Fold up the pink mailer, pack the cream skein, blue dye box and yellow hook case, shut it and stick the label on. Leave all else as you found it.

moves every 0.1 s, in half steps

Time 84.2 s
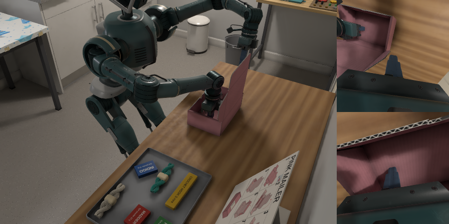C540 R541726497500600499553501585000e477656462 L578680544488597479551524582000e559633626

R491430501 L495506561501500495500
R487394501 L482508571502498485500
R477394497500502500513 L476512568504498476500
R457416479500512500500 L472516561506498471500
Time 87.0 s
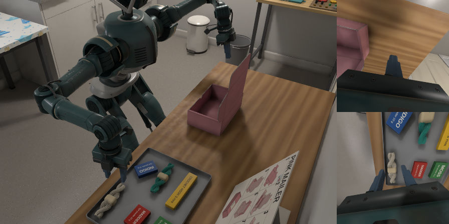C540 R451704400499600501594501466046e396656449 L568685572522597486553500585000e551635654

R475562459498532501500
R490548480497520499500
hold
hold
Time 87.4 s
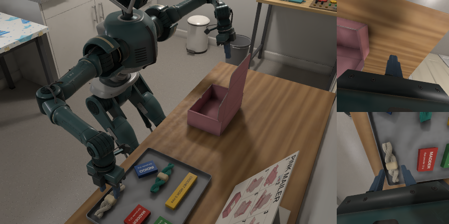C540 R447713394499600501588501452046e397657448 L568685572522597486553500585000e551635654

hold
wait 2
L498498501
hold
L499498503
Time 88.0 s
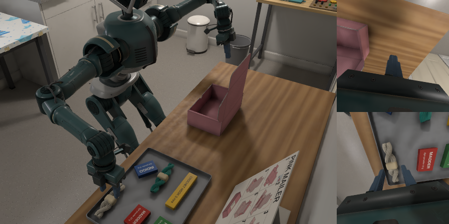C540 R447713394499600500588501453046e397657449 L568685572522597486553500585000e551635654

hold
L500500500
hold
R498502501500500500479
R497508502
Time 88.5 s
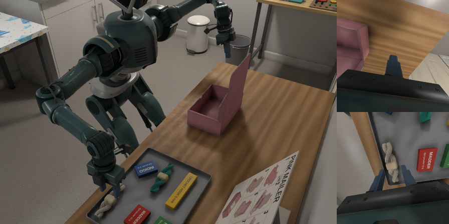C540 R447713394499600500588501453043e397657449 L568685572522597486553500585000e551635654

R496514500501500502463
R496516500
R496514500500498500500
R495514499
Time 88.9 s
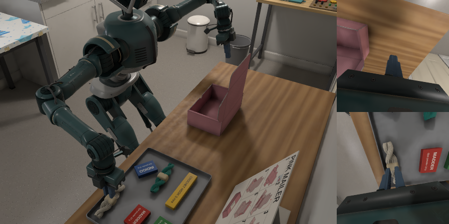C540 R446716394498600500588502453007e396658449 L568685572522597486553500585000e551635654

R497518499
R497526499
R498524501
R500514500
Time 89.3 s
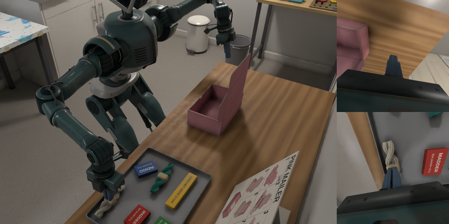C540 R446720394499600500588501453003e396658449 L568685572522597486553500585000e551635654

R505508497
R514508492
R522508487
R522508487
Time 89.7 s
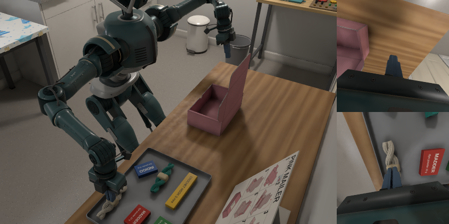C540 R448720393499600500588501453003e399658448 L568685572522597486553500585000e551635654

R519508489
hold
R503502498
R502490499
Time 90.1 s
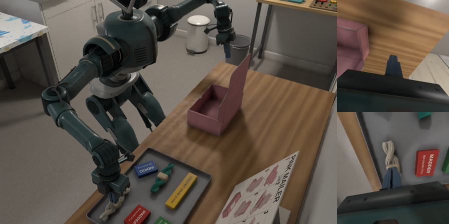C540 R450719391499600500588501453003e401658447 L568685572522597486553500585000e551635654

R502482499500498500523
R500478500
R498480501500500500540
R498484501500500500532
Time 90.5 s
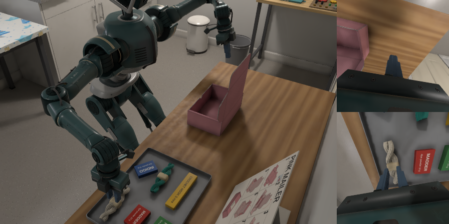C540 R450716391498600500589501454026e401658447 L568685572522597486553500585000e551635654

R498484501
R498484501
R498488501
R500494500
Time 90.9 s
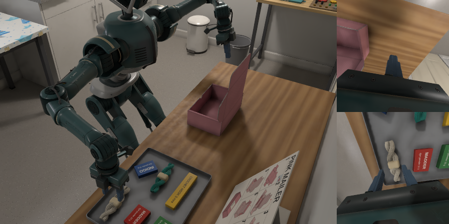C540 R450713392499600500589501454049e401657447 L568685572522597486553500585000e551635654

hold
hold
R503530501500506500500
R504558500500512500500
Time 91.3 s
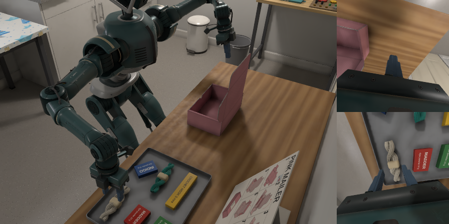C540 R450714392499600500588501453049e401657447 L568685572522597486553500585000e551635654

R502562499
R500548500
R498526501
R500510500
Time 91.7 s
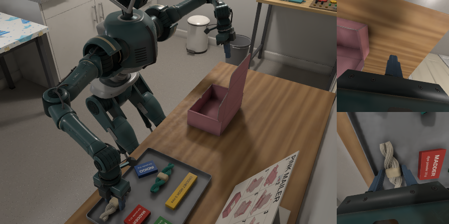C540 R450725392498600500586502449049e402659447 L568685572522597486553500585000e551635654

hold
R500500500500500500493
hold
hold
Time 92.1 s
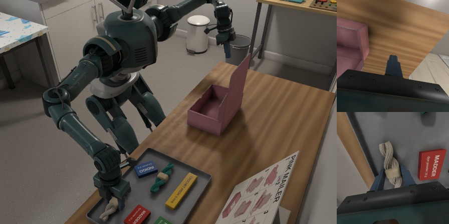C540 R451725392498600500586501449042e402659447 L568685572522597486553500585000e551635654

R500500500500500500493
hold
R500500500500500500493
hold
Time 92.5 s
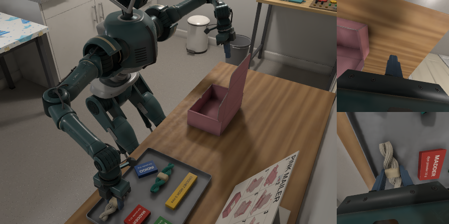C540 R450725392498600500586501449037e402659447 L568685572522597486553500585000e551635654

R500500500500500500493
R500500500500500500504
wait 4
R500454500
R502408503
R511392519
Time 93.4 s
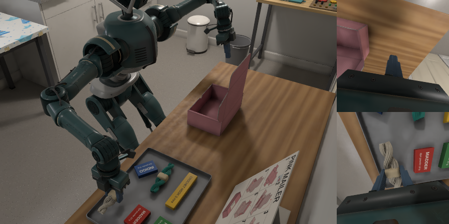C540 R451713392499600500586501449037e401658447 L568685572522597486553500585000e551635654

R524408539
R540440562
R552470583
R558486593500502500500
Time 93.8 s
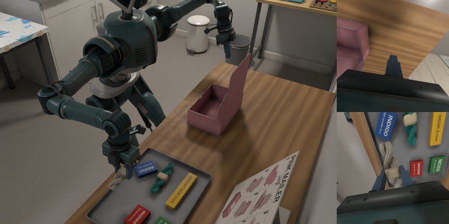C540 R460701406499600499586501449037e399656448 L568685572522597486553500585000e551635654

R560492597e504494500
R560494597e512492497
R560496597e524490493
R560496597e530490491
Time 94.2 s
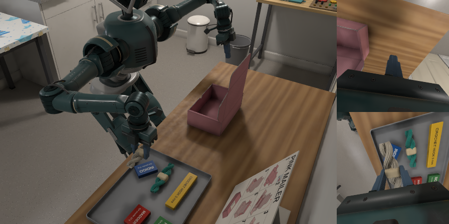C540 R473700427499600499586501448037e401655447 L568685572522597486553500585000e551635654

R560494597
R560494597
R559494595
R559494595
